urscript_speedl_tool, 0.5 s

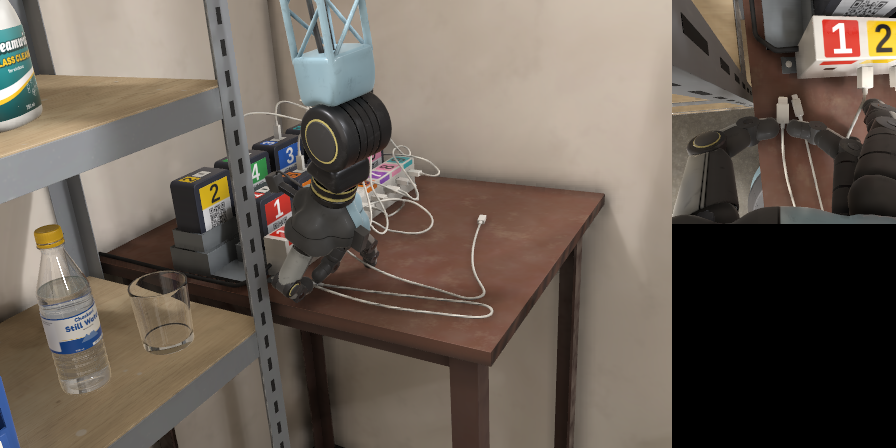R -77 462 926, -25 90 37, 64 -13 76, 8, tips 0 -18 158, 30 107 170, 0 13 160, -30 103 172. Base. Camera 484, -3 37 93, 100 9 0

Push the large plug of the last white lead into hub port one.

speedl(in_tool([0.006, 0.012, -0.026, 0.00, 0.00, 0.00]), a=5)
rq_move(255)
set_thumb([0.000, -0.005, 0.004])
set_index([0.000, -0.018, 0.008])
set_middle([0.000, 0.009, 0.008])
set_ring([0.000, -0.015, 0.006])
set_base([0.000, 0.000, 0.000])
